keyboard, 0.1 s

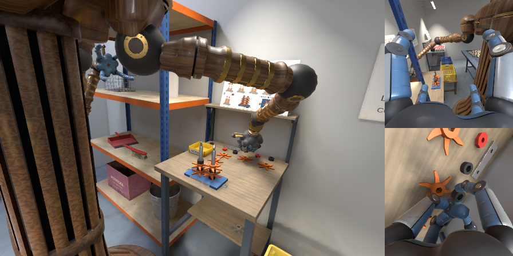R 367 448 1038, 4 89 46, 74 -33 58, 0, tips 0 22 146, 33 1 179, 1 34 179, 28 1 108. L -407 -54 999, 73 -5 -69, -53 -67 -52, 195, tips 0 110 179, 110 0 179, 0 -110 179, -110 0 179. Base. Camera 495, 1 28 96, 100 -4 0

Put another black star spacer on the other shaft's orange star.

R> a12 r11 s16 q5
